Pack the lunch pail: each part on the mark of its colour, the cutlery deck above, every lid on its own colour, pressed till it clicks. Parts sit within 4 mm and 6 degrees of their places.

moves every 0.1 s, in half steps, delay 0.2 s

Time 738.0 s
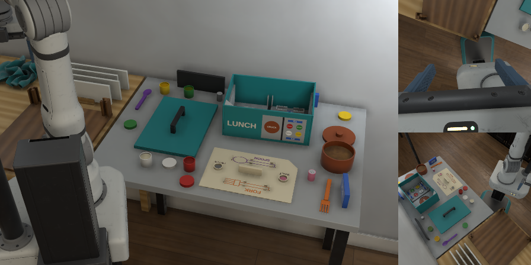C538 R365688569500600500599500515110e420616495

hold
B498500495
B492500483
B484501464
R502498497 B476501444
B470501428
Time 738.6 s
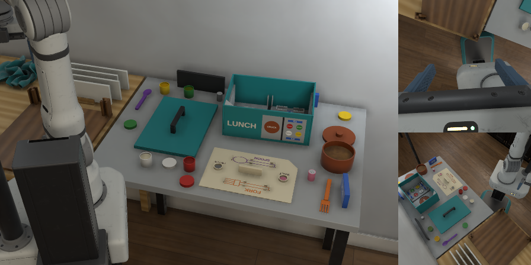C538 R366688569500600500599500513110e420616494

R502500501 B466502413
B464503403
B465503400
B469504406
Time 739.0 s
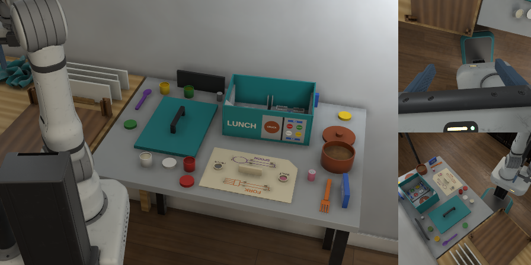C538 R379688562500600500600500499110e421616482

R500500500 B475504417
B482505434
B490507460
R496500499 B497508478
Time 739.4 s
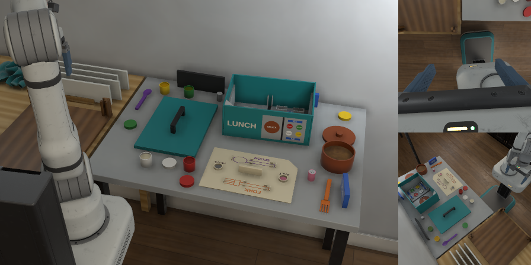C538 R397688556500600501598500480110e422616468

R496500502 B501508479
B501509469
B500509456
B500508441
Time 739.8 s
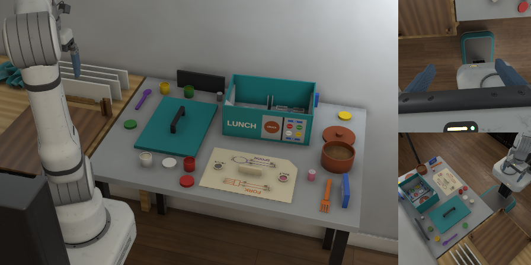C538 R402688555500600500597500474110e422616465

B500508428
B500509416
R500500500 B500509405
B500509396
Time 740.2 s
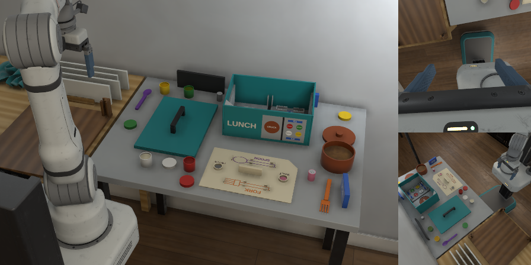C538 R413688556500600500593500463110e422616464

B500509389
R503500500500502500500 B498510385
R497500498 B499509387
B501507391
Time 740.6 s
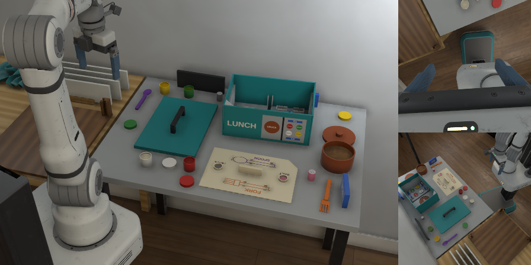C538 R433688554500600500583500444110e422616463

B499509398
B497511407
B499507423
B500506434
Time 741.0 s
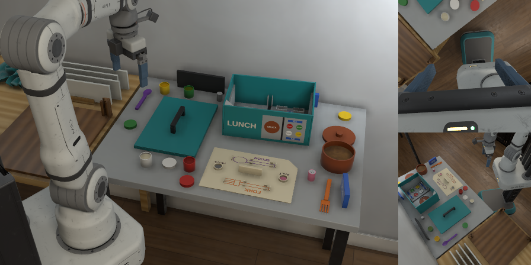C538 R453688547500600500567500426110e422616461

B498509449
R488498504 B498508464
R497500500500498500500
hold
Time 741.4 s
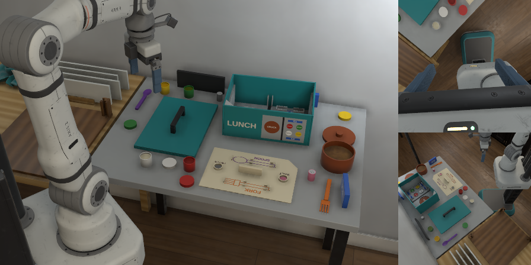C538 R463688542501600500557500418110e422616460

hold
hold
hold
R502500501
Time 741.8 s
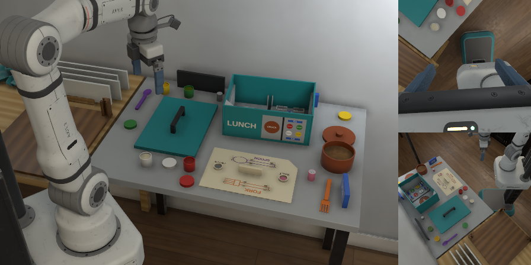C538 R465688540500600500556500417110e421616459

hold
hold
hold
hold
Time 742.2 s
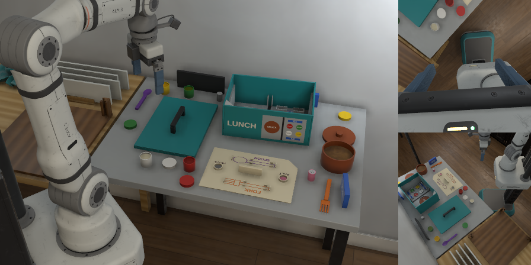C538 R465688540500600500556500417110e422616459

R498488503 B500500500
R498480510
R492500533
R482536558500498500493
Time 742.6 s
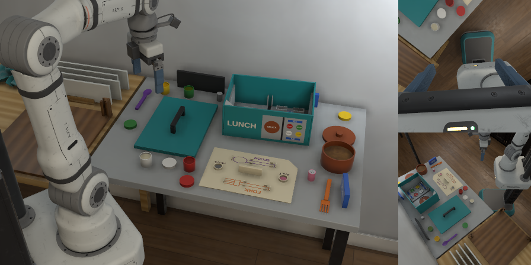C538 R465687541500600500556500417110e422616459

R473568581500496500500
R468586595500494500484
R466596601500490500500
R468598602502488501489
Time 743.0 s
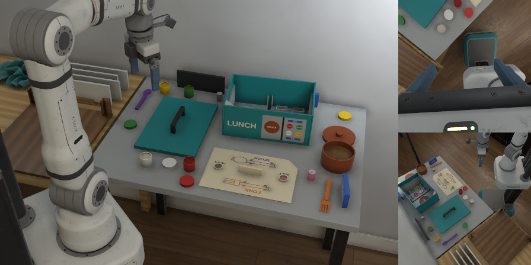C538 R461695553500600500557500418101e426615467

R469600600502488501500
R469600598502488501492
R468602599502488501500
R468602599502488501493
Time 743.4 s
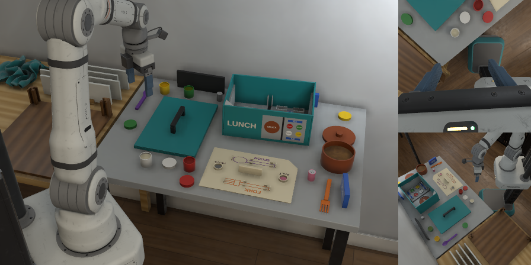C538 R454715574500600500563500423081e432617489

R468602599502488501500
R469602598503488500500
R469602598501488498497
R469602598500488500500
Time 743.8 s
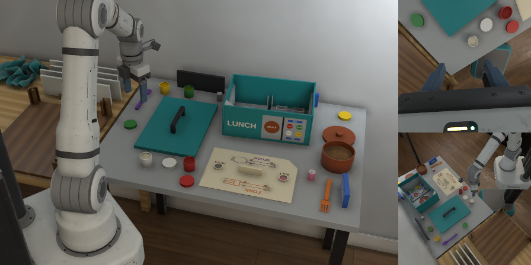C538 R448733591500600499569500428071e435626513

R469604598502488501500
R471606597502488501500
R470604596503488500500
R471604594503490500500
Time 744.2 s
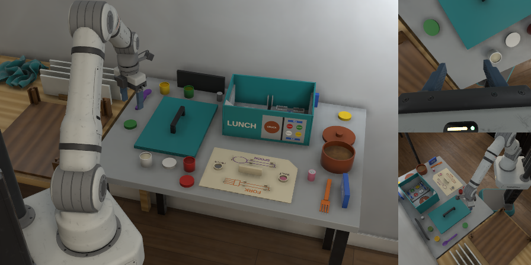C538 R441757613500600499575500434068e434641536

R472602590502492501500
R475596582502494501500
R481578562
R489554541
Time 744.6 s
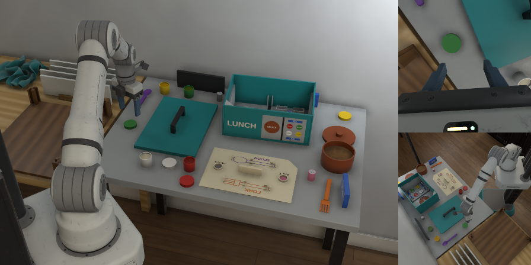C538 R434778632500600499580500439068e432663554

R496524519
R500508507
hold
hold
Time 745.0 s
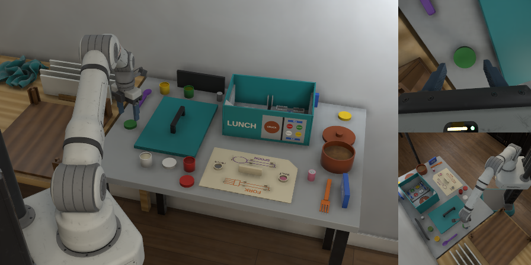C538 R432787639500600500580500440068e430677562

R500520500
R500542500500500500489
R500554500
R500546500
R500528497
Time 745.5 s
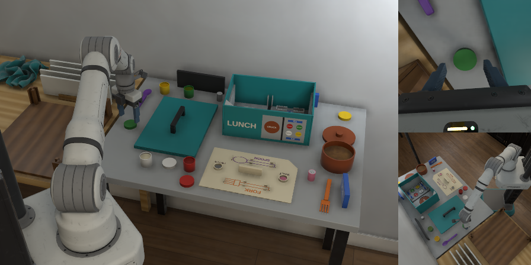C538 R432792639500600500580500440066e430680563

hold
R500500500
R500500500500500500482
hold
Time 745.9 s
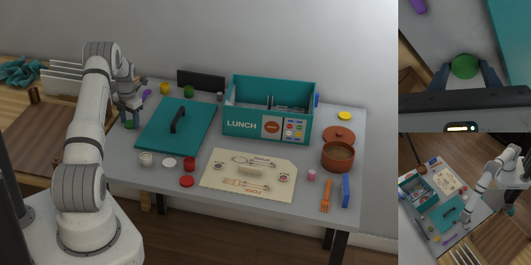C538 R432798639500600500580500440057e430684564

hold
hold
hold
hold
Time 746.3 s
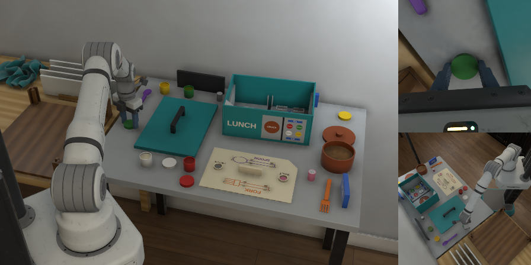C538 R432798639500600500580500440048e430684564

R500482500
R500466500
R500446500
R501438498
R500444500
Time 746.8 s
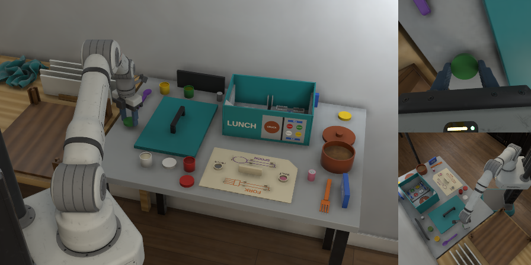C538 R432794639500600500580500440048e430682564

R500460500
R500480500
hold
hold
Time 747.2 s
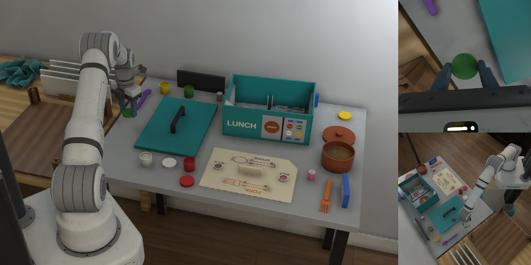C538 R432784639500600500580500440048e430675561

hold
B501500500
B506500500
B512500500
B519500500
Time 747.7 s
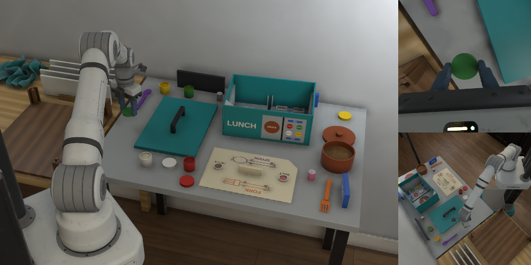C538 R432783639500600500580500440048e430675561

B525500500
B531500499
B536500499
B541500499
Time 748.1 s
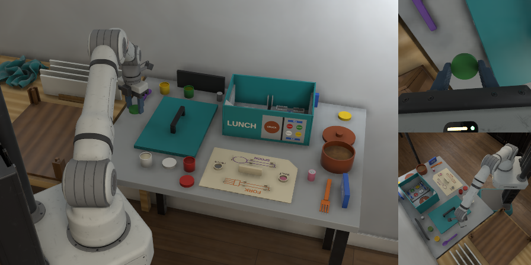C538 R439783644500600500580500440048e436675565

B545500498
B548500498
B551500498
B552500497
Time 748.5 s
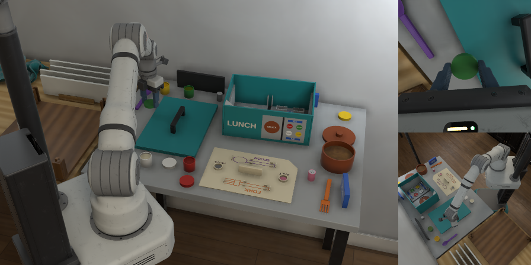C538 R454783653500600500580500440048e450675574

B553500497
B553499497
B552499496
B549499496
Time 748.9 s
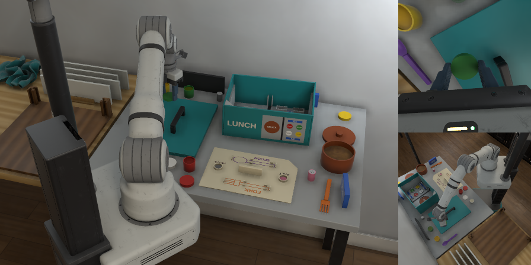C538 R471783665500600500580500440048e467675585

B546499496
B543499495
B539499495
B534499495
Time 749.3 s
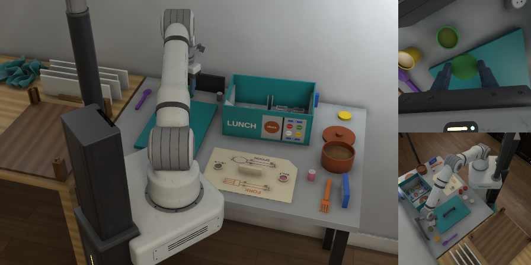C538 R486783675500600500580500440048e484675596

B528498496
B521498497
B514498499
B508498500
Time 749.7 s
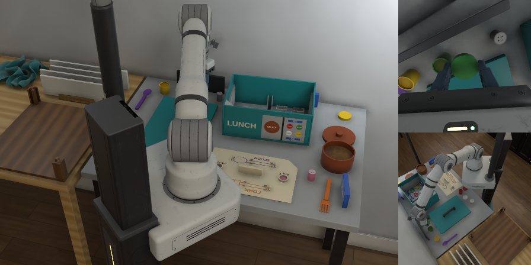C538 R501783683499600500580500439048e497675604

hold
hold
hold
R496476499500498500500 B500500500
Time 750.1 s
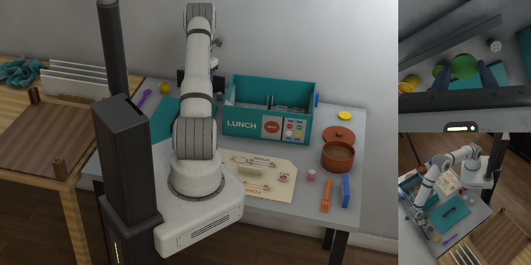C538 R503783685500600500580500439048e500675606

R488458504500494500500
R455458512500484500500
R425480521500474500500
R425508521500474500500
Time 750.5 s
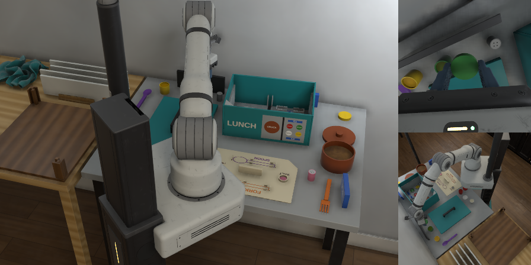C538 R501778685500600500581500442048e500672605

R449524513500482500500
R478520504
R492508501
hold
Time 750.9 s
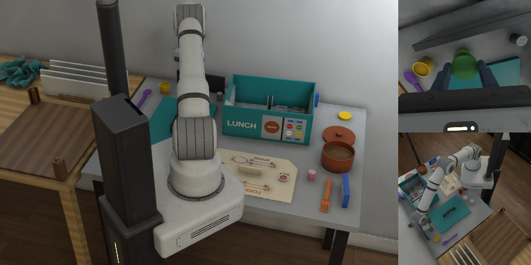C538 R488780688500600500589500455048e493676607

hold
R500516500
R498532499
R498540499
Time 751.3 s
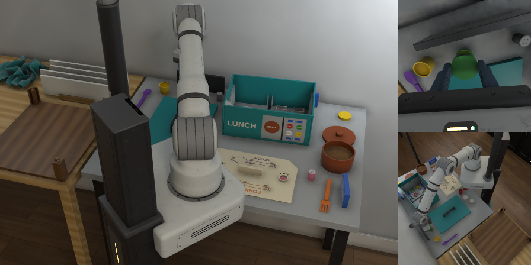C538 R488780688500600500589500455048e492676607

R500534500
R500524500
R501520498
R500518500
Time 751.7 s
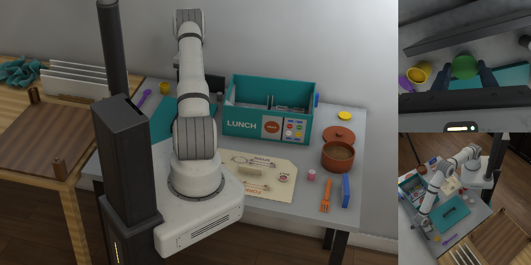C538 R488787688500600500589500455048e492680609

R500520500
R500520500
R500526500
R500534500
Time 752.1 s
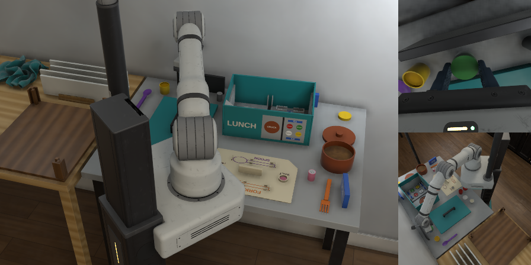C538 R488790688500600500589500455048e492683610

R500540500
R500542500
hold
hold
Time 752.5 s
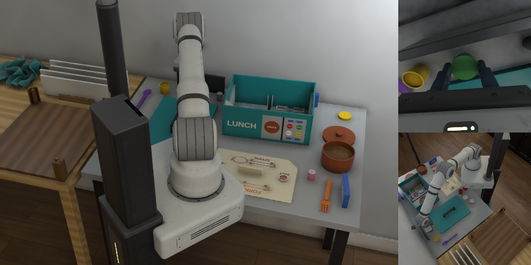C538 R488791688500600501589500455048e492683610

hold
R498520499
R498498499
R498458499
R502414497500498500500
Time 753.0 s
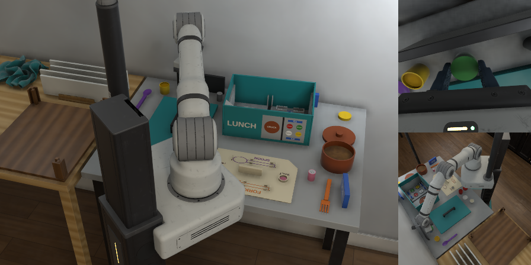C538 R488791688500600501589500455048e492683610

R518380491500494500500
R539378483500486500500
R565390472500468500500
R589406460500452500500
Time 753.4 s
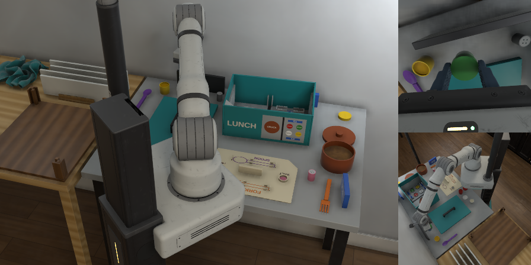C538 R489777688500600500590500456048e493674606

R606424449498444499500
R614440448498440499500
R618454446500438500500
R619464444500438500500
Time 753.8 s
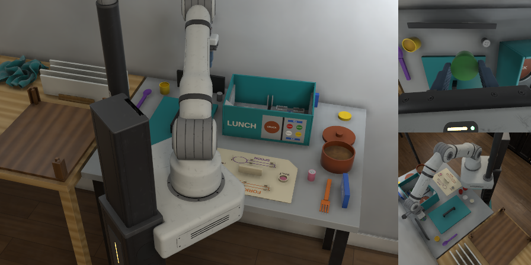C538 R506757680500600501599500484048e501658597

R623470442500438500500
R625476443498438499500
R625482443498438499500
R625488443500438500500
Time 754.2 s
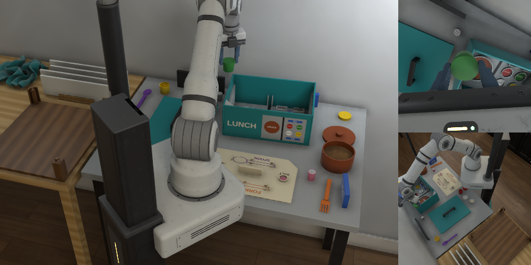C538 R530749669499600501596500528048e513649588

R626492441500438500500
R626498441501438498500
R626504441501438498500
R625510443500442500500
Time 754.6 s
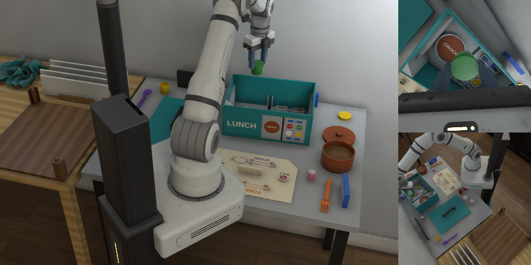C538 R556746658499600500576501566048e525646581

R618518446498454499500
R606526452500470497500
R576530465501486498500
R545528478
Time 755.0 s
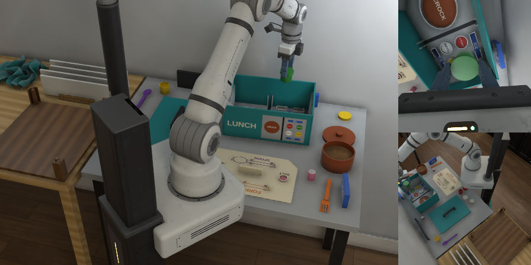C538 R582748646499600500545500589048e537648577

R518518491
R504508498
hold
hold
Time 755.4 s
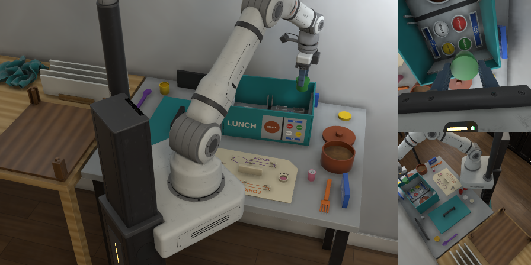C538 R593754641500600500539500592048e543651576

hold
hold
R500520500
R500544500
R500576500
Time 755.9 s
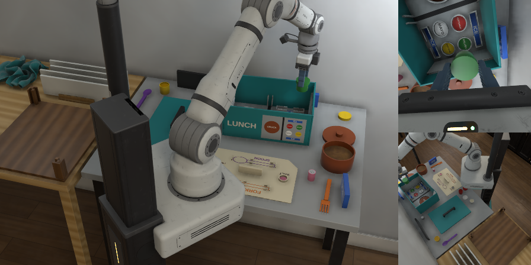C538 R593754641500600500539500592048e543651576

R500594500
R498604499
R500600500
R500578500
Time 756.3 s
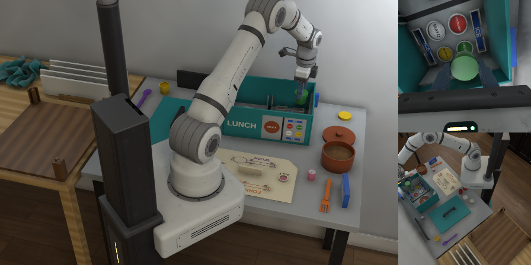C538 R593770641500600500539500592048e546657580

R500552500
R500524500
hold
R500500500
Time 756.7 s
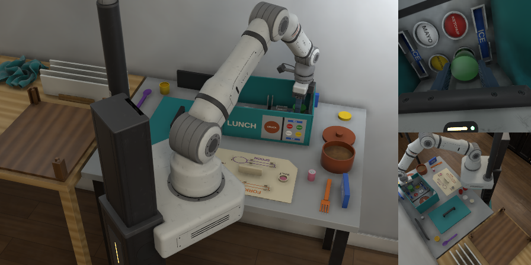C538 R593785641500600500539500592048e550666584

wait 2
R498500499
R500502500
R500506500
R500510500
R500510500
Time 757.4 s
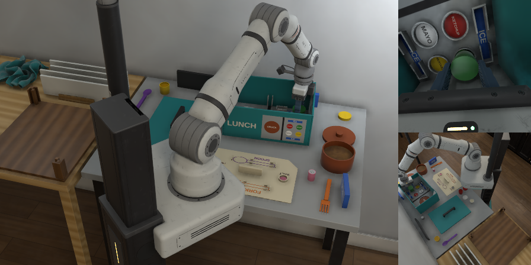C538 R593786641500600500539500592048e550667584

R500510500
R500510500
R498510499
R498506499
